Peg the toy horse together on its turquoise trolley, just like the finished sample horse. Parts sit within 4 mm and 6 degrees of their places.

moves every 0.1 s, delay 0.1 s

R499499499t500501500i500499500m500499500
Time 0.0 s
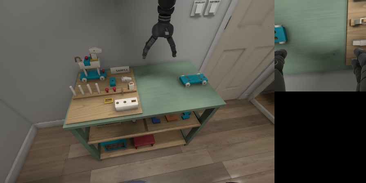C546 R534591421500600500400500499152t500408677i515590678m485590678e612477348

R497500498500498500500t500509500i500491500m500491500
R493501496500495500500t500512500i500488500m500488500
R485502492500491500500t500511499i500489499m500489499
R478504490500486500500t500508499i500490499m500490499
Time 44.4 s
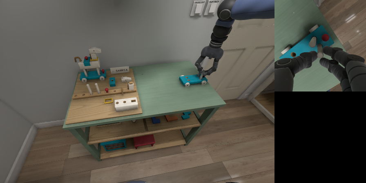C546 R611620416505600501586496449008t500482677i515515679m485510677e658500326

Rt500499500m500506501
Ri500501499m500505501
Rm500504501
Rm500503500
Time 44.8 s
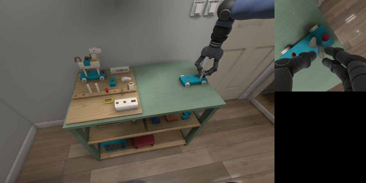C546 R611620416505600501586496449014t500480677i515518678m485516678e658500326

R499496499
R499491499m500501500
R498482499
R496472498
R484472496t500496500i500503500m500504500e492486500
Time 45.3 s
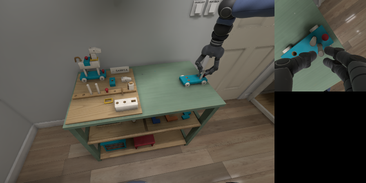C546 R611618416505600501586496449015t500480677i515518678m485518678e658499325

R464481493
R450492491i500503500m500503500
R445497490
R445499489499500501500e481496518
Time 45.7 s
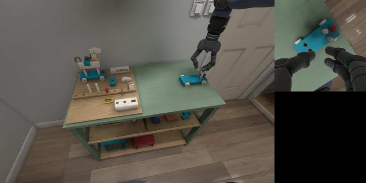C546 R601609415505600501586496449021t500477677i515520678m485521678e653493327

R446499488e479495518
R445498488e479496518
R445498488500500501500e477497519
R445498489e475498520
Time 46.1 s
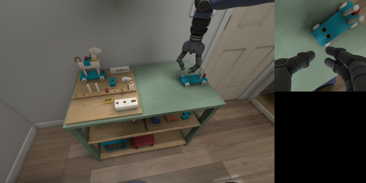C546 R575609410505600501586496449022t500477677i515522678m485521678e643490335

R445499489e475499520
R445499489e472499521
R445498489500500502500e471499520
R445499489e470499519
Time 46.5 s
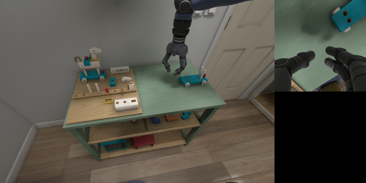C546 R555609406505600501586496449022t500477677i515522678m485521678e631488344

R446499489e467500520
R446499489e467500519
R445498489e465500519
R445499489499500501500e464501518
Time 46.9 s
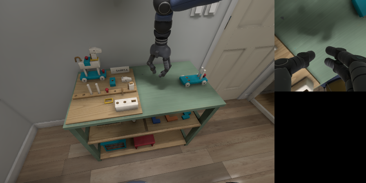C546 R530609401504600501586497449022t500477677i515522678m485521678e616487352

R445499489e462502517
R446499489500500501500e462503516
R446498489e462502515
R445498489500500501500e460503514
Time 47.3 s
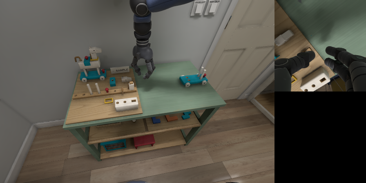C546 R509609397503600500586497449022t500477677i515522678m485521678e599486359

R445500488e459503512
R445499489500500501500e458504511
R445498489e458504510
R445499488500500501500e457505508
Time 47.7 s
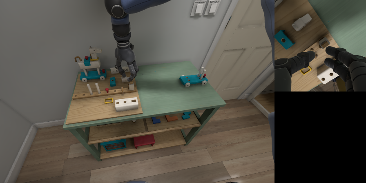C546 R484609393503600500586498449022t500477677i515522678m485521678e580486364

R446500488e456505506
R446499489500500501500e456506505
R446499489e455506504
R446499489500500501500e455507502
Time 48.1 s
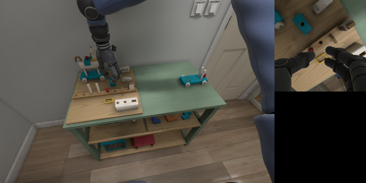C546 R461609388502600500586498449022t500477677i515522678m485521678e560488367

R445499489e454507500
R450499490e458506498
R458499491501500501500e465506498
R469499493e475506498
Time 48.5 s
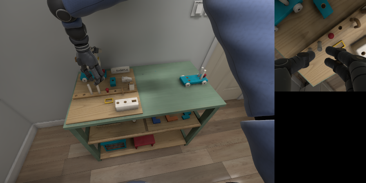C546 R439609384501600499586498449022t500476677i515522678m485521678e540490366

R480499495500500501500e484504499
R489499497
hold
R499499499
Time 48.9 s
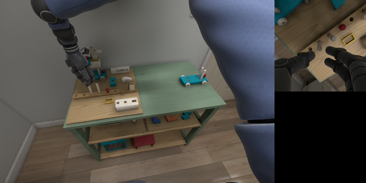C546 R429609382501600499586499449022t500476677i515522678m485521678e532491365

hold
hold
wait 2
R501500499
hold
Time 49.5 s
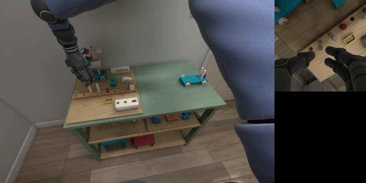C546 R429609382500600499586499449022t500476677i515522678m485521678e532491365

hold
hold
R499502499
R499505500
R499511500
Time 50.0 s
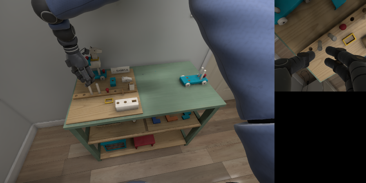C546 R429610382500600499586499449022t500476677i515522678m485521678e532491366

R499515500501500500500
R500516499
R500515499
R500512499
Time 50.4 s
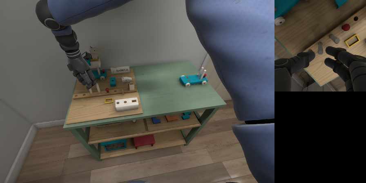C546 R429616382500600500586500449022t500476677i515522678m485521678e531495367

R500508499
hold
hold
Rt500505500i500495500m500496500
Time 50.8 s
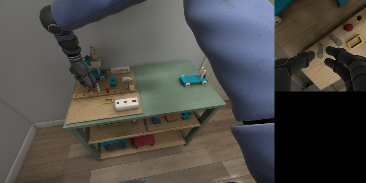C546 R429620383500600500586500449022t500476677i515522678m485521678e531497368

Rt500506500m500495500
Rt500506500i500494500
Rt500506500i500494500m500495500
Rt500506500i500494500m500495500
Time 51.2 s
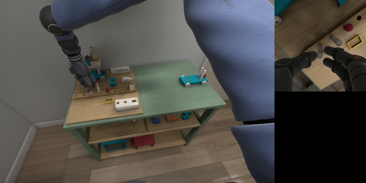C546 R429620383500600500586500449013t500482677i515517678m485517678e531497368

Rt500506500i500494500m500495500
Rt500500499i500499499m500495500
Rm500495500
Rm500495500
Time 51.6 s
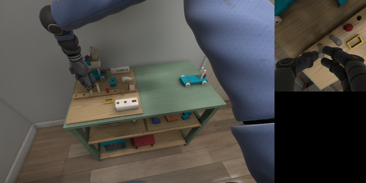C546 R429620383500600500586500449005t500486678i515515680m485513678e531497368

Rt500505499i500496499m500499500
Rt500508498i500494499m500499499
Ri500494498
Ri500493498
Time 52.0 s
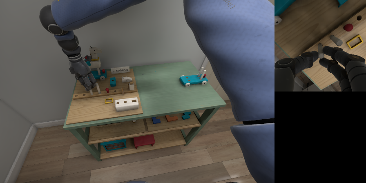C546 R429620383500600500586500449004t500485677i515515679m485508678e531497368

R499494499i500492497m500500499
R500488498
R506479496i500493498
R514474493
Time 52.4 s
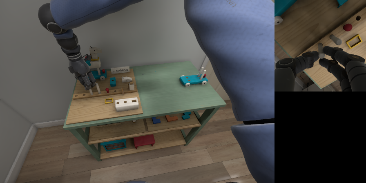C546 R429618382500600500586500449002t500487677i515515679m485508677e531496367

R529479486
R542489480
R552496481e551493502
R554497485e552493500
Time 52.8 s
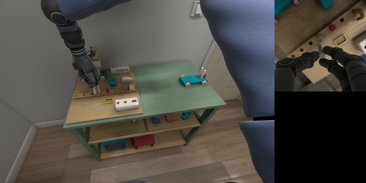C546 R441610377500600501586500449002t500487677i515515679m485508676e544490367

R555497493e554495499
R556496501e554497498
R556496508e554499496
R554497512e552499494
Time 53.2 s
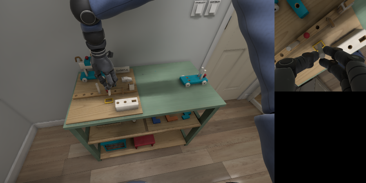C546 R464609374500600501586501449002t500487677i515515679m485508676e567487366

R553497515e550500492
R552496517e549500490
R552496518e547501489
R552496519t500504499i500492497e545501487
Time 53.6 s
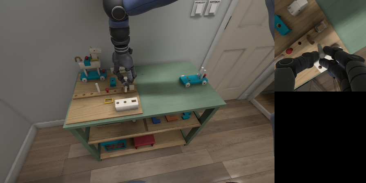C546 R487608380500600500586500449002t500487677i515515679m485508676e589486363

R552496520e544502486
R551496520e542503485
R551496520e540503485
R552496520e539502483
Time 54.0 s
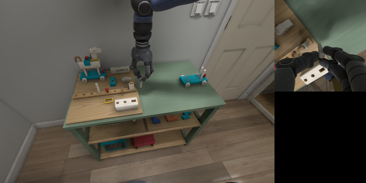C546 R507607388499600500586500449002t500487677i515515679m485508676e608487356

R552496519
R551496519
R551496520
R551496520e530504483
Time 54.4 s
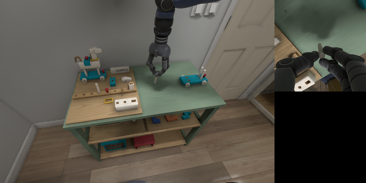C546 R532605398499600500586500449002t500487677i515515679m485508676e624488349

R551495520e528503482
R551495520501499499500e526504483
R552496520e525506484
R552496519e522505485
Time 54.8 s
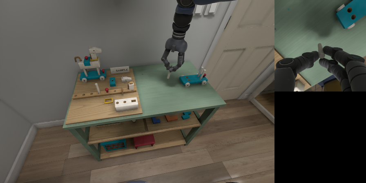C546 R554604407499600500586501449002t500487677i515515679m485508676e636490341

R552496519e520505486
R549495519e517505488
R543496517e514506491
R535497514e509505494
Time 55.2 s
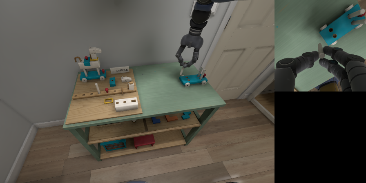C546 R574603414499600500586501450002t500487677i515515679m485508676e645492334

R524497509
R514497505
R506497501
hold
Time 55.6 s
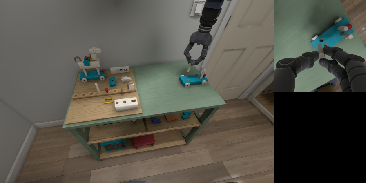C546 R588602420500600500586501450002t500487677i515515679m485508676e648492332

hold
hold
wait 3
R498498499
hold
